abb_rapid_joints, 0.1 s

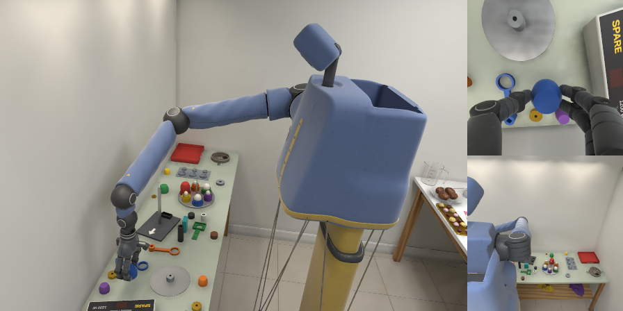R joints 78 2 -110 73 -67 -7 84, 757 153 869, 1 0 -100, 21 98 1, 47, tips 0 -35 176, 15 35 178, -15 35 178. Torso joints 922. Base. Camera 406 1218 1979, -3 -89 -46, -100 -1 8
MoveAbsJ [78.0,2.0,-109.9,73.2,-66.7,-6.6,84.5], vmax, fine, tool0;
g_MoveTo 47.1;
Set_thumb [0.0,-34.5,176.1];
Set_index [15.2,34.8,178.0];
Set_middle [-15.2,35.3,177.7];
Set_torso [922.1];
Set_base [0.0,0.0,0.0];

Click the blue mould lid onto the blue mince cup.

MoveAbsJ [81.0,5.8,-109.3,80.4,-68.4,-6.1,87.4], vmax, fine, tool0;
g_MoveTo 32.2;
Set_thumb [0.0,-10.2,168.1];
Set_index [15.2,14.1,172.9];
Set_middle [-15.2,14.7,172.7];
